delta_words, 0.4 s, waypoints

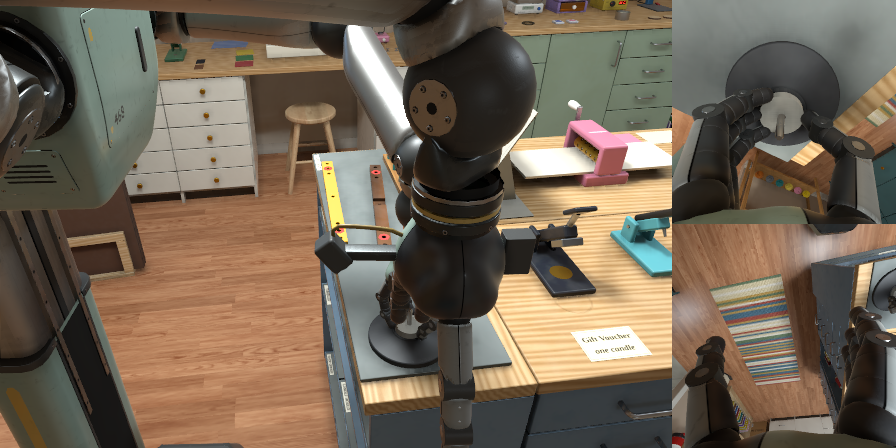R 77 340 306, 0 100 -1, -2 1 100, 126, tips 0 -75 145, 23 74 147, 0 74 147, -23 74 147. L 116 634 671, -1 100 3, 61 3 -79, 40, tips 0 27 144, 23 -20 145, 0 -31 147, -23 -21 145. Base. Camera 1544, -1 54 84, 100 2 0

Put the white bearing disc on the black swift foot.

R right 0i500500500 L down 1 tipaway 0 open 5t500503500i500498500m500497500r500498500 B500500500
